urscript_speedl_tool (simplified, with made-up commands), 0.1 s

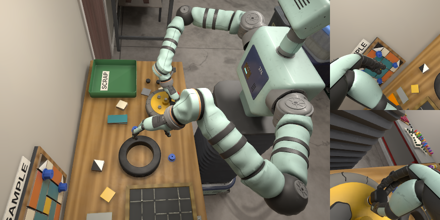R 118 889 647, 0 100 1, 60 1 -80, 21, tips 13 23 104, 20 57 106, 6 57 105. L 14 587 305, 0 100 0, 100 0 7, 81, tips 13 10 103, 20 -89 104, 5 -89 105. Base. Camera 1898, 7 83 56, 100 -9 0

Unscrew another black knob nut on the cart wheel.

right: speedl(in_tool([0.001, 0.004, -0.005, 0.01, 0.00, -2.07]), a=5)
right: rq_move(235)
right: set_thumb([0.000, 0.000, 0.000])
right: set_index([0.000, 0.000, 0.000])
right: set_middle([0.000, 0.000, 0.000])
left: speedl(in_tool([-0.005, -0.002, 0.002, 0.00, 0.00, 0.00]), a=5)
left: rq_move(0)
left: set_thumb([0.000, 0.000, 0.000])
left: set_index([0.000, 0.000, 0.000])
left: set_middle([0.000, 0.000, 0.000])
set_base([0.000, 0.000, 0.00])
